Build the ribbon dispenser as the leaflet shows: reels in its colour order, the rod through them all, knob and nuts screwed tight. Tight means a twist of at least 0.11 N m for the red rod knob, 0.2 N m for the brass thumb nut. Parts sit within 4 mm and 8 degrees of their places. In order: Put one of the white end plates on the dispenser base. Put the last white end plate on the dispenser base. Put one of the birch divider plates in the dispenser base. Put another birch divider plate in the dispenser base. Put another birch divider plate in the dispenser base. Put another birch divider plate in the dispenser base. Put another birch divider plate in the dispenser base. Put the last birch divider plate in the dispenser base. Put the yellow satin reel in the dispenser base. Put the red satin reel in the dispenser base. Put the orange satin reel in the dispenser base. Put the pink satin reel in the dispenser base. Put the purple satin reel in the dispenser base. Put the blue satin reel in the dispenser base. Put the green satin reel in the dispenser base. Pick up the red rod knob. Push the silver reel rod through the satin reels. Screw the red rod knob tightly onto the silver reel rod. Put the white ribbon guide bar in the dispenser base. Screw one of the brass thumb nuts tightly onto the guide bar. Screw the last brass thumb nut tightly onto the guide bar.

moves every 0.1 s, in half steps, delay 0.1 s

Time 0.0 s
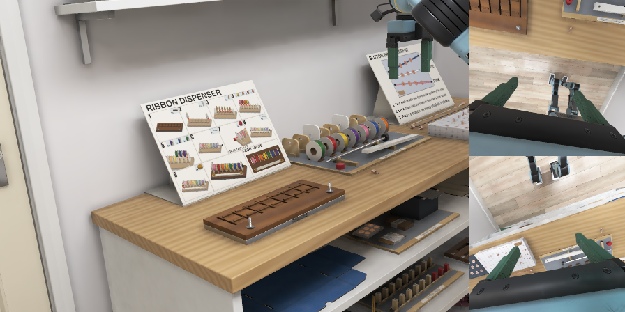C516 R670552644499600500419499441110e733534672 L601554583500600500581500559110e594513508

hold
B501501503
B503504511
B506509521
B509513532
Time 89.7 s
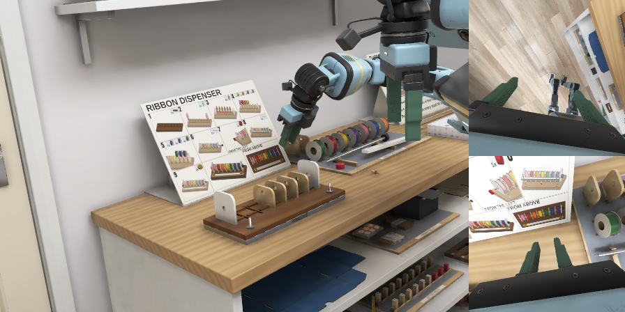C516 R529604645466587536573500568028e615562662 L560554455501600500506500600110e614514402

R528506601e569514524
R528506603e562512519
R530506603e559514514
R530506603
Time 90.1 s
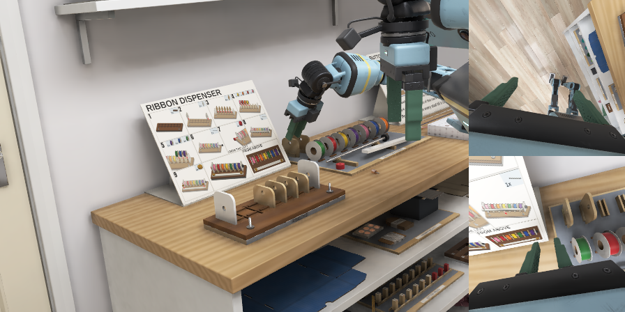C516 R536605667466587537573500568028e629565666 L560554455501600500506500600110e614514402

R528506601500500502500
R527506597
R525506584
R521504569
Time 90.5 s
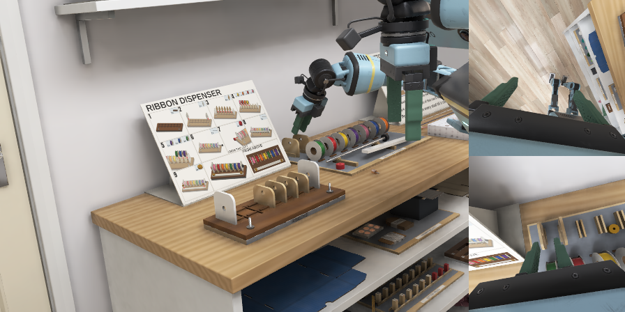C516 R542606688466587536573500568028e638568668 L560554455501600500506500600110e614514402

R514502548
R508500529
R504500513
hold
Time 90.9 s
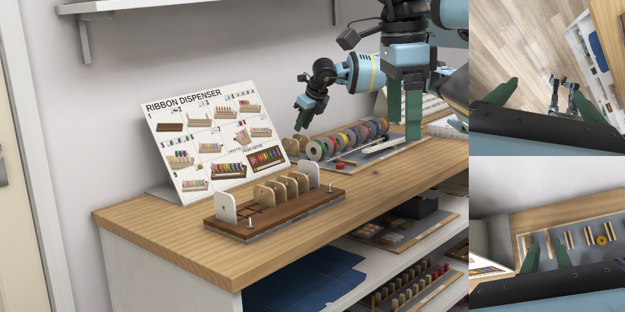C516 R544607695466587536573500568028e639568668 L560554455501600500506500600110e614514402

hold
hold
hold
R498510498
R498524498500498500500
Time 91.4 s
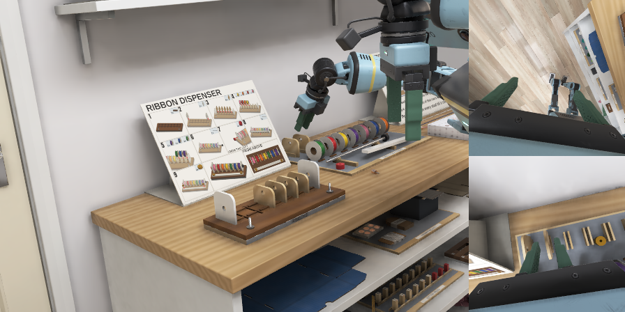C516 R544608695466587537573500568028e640569668 L560554455501600500506500600110e614514402

R498540500
R500550500
R500544500
R500530500
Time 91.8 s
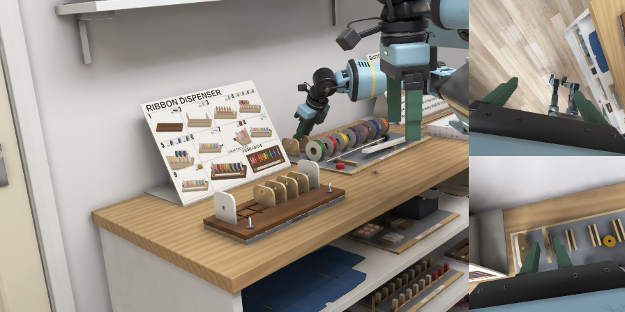C516 R544616695466587536573500569028e640569668 L560554455501600500506500600110e614514402

R500514500
hold
hold
R500500498500500500472
hold
